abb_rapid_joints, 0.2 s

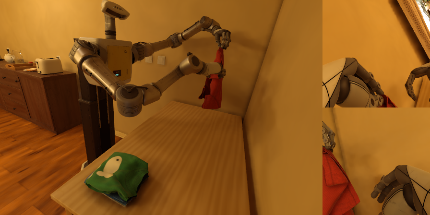R joints 62 27 -51 103 33 -39 85, 685 156 1175, 3 83 -55, 90 22 37, 38, tips 14 24 134, 25 78 136, 6 78 135, -11 78 131. L joints 84 85 -54 95 126 -51 -13, 680 308 1328, 22 -40 -89, -65 62 -44, 0, tips 19 -50 132, 24 -63 136, 7 -60 135, -11 -55 131. Torso joints 743. Base. Camera 777 -768 1313, -37 84 -39, 90 43 8
T_ROB_R: MoveAbsJ [62.2,27.3,-50.5,102.9,33.4,-38.7,84.8], vmax, fine, tool0;
T_ROB_R: g_MoveTo 37.8;
T_ROB_R: Set_thumb [14.2,23.7,133.9];
T_ROB_R: Set_index [25.0,77.7,135.5];
T_ROB_R: Set_middle [6.3,77.6,135.1];
T_ROB_R: Set_ring [-11.0,78.3,131.2];
T_ROB_L: MoveAbsJ [84.2,85.2,-54.4,95.2,126.2,-50.6,-12.7], vmax, fine, tool0;
T_ROB_L: g_MoveTo 0.0;
T_ROB_L: Set_thumb [18.6,-50.0,132.1];
T_ROB_L: Set_index [24.3,-63.1,136.2];
T_ROB_L: Set_middle [6.7,-60.2,134.7];
T_ROB_L: Set_ring [-11.4,-55.0,131.4];
Set_torso [742.6];
Set_base [0.0,0.0,0.0];

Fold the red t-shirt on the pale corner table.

T_ROB_R: MoveAbsJ [65.1,24.7,-50.9,97.5,39.4,-37.0,85.6], vmax, fine, tool0;
T_ROB_R: g_MoveTo 38.3;
T_ROB_R: Set_thumb [14.6,23.6,133.9];
T_ROB_R: Set_index [25.0,78.0,135.2];
T_ROB_R: Set_middle [6.3,78.1,135.2];
T_ROB_R: Set_ring [-11.0,79.0,131.3];
T_ROB_L: MoveAbsJ [84.3,85.1,-54.3,95.1,126.2,-50.6,-12.7], vmax, fine, tool0;
T_ROB_L: Set_thumb [20.6,-72.2,120.3];
T_ROB_L: Set_index [21.6,-42.9,128.0];
T_ROB_L: Set_middle [6.3,-52.4,130.7];
T_ROB_L: Set_ring [-11.4,-54.9,131.4];
